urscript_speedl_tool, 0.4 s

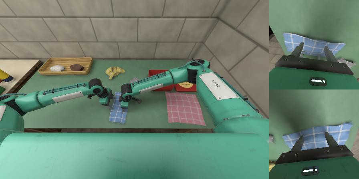R -77 637 302, -17 99 3, -12 1 -99, 76. L -165 611 310, 28 96 -3, 6 1 100, 76. Base. Head 0 54. Camera 660, 0 81 58, 100 0 0

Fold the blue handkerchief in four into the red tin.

speedl(in_tool([-0.002, 0.001, 0.005, 0.01, -0.01, 0.02]), a=5) # right
rq_move(78) # right
speedl(in_tool([0.000, 0.006, 0.053, -0.01, -0.03, 0.03]), a=5) # left
rq_move(80) # left
set_base([0.000, 0.000, 0.000])
set_head([0.00, 0.00])
